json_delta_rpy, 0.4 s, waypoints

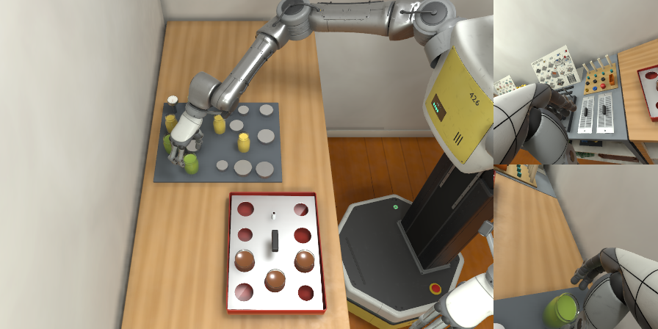R 789 -242 94, 0 0 -100, 83 56 0, 63, tips 12 11 134, 26 90 136, 7 90 135, -11 44 71. L 384 449 362, 0 0 -100, -95 -30 0, 104, tips 9 10 133, 25 -112 135, 6 -113 135, -11 -113 131. Base. Camera 809 595 1268, -13 -54 -83, -97 24 0

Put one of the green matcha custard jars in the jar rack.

{"right": {"position": {"x": 0.5, "y": -0.2, "z": -10.7}, "grip": 0.54, "thumb": {"thumb_x": 1.0, "thumb_y": 4.5, "thumb_z": 0.0}, "index": {"index_x": 0.0, "index_y": -3.0, "index_z": -0.5}, "middle": {"middle_x": 0.0, "middle_y": -4.5, "middle_z": 0.0}, "ring": {"ring_x": 0.0, "ring_y": 0.0, "ring_z": 0.1}}, "left": {"position": {"x": -0.1, "y": -0.3, "z": 0.1}, "rotation": {"roll": 0.1, "pitch": 0.0, "yaw": 0.0}}}
